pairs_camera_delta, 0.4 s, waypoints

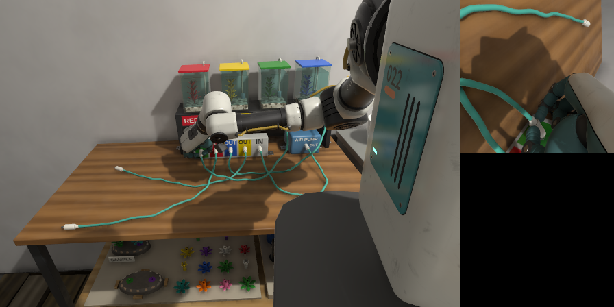R -95 3 916, 18 40 90, -95 30 6, 2, tips 20 34 107, 19 57 107, 6 45 63, -10 43 56, -22 42 51. Base. Camera 466, -4 -88 -48

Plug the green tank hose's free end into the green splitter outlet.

position x=-1 y=-8 z=+6 rotation rx=+0.1 ry=-5.3 rz=-2.4 grip=-2 thumb thumb_x=+1 thumb_y=+25 thumb_z=-19 index index_x=+5 index_y=-23 index_z=-18 middle middle_x=+0 middle_y=+0 middle_z=+0 ring ring_x=+0 ring_y=+0 ring_z=+0 little little_x=+0 little_y=+0 little_z=+0 | base forward=+0 left=+0 turn_left=+0.0
